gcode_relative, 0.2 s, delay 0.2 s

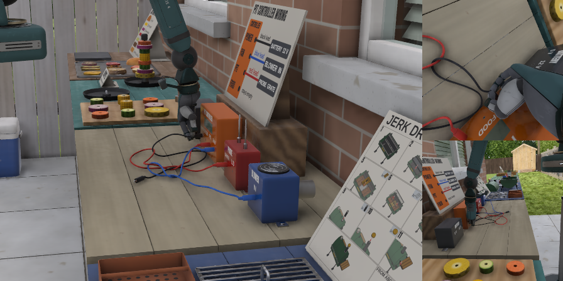R 531 -175 32, -5 -61 -79, 30 74 -60, 0, tips 19 39 105, 20 53 107, 6 44 63. Base. Camera -503 -1612 514, 58 77 -26, 80 -60 1

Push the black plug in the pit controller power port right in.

G4 P0
